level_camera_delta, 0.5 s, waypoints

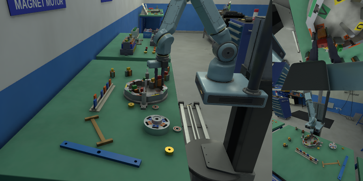R 137 398 1025, 0 100 1, -97 0 -24, 23. Base. Camera 498, 0 43 90, 100 -1 0

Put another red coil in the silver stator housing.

R500513500500500500477
